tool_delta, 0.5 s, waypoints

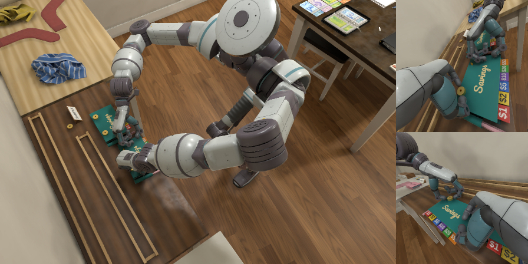R -271 1196 737, 52 77 -38, -58 -1 -81, 6, tips 27 40 132, 27 77 134, 9 54 91. L -265 1189 591, -1 100 1, 93 2 -36, 18, tips 24 -31 133, 25 -85 136, 9 -54 92. Camera 1218, 1 83 55, 100 -1 0

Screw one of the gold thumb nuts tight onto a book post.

R496501505500500500502t497499501i500500501m500500500 L500502501499499478501t500500500i500500500m500499499
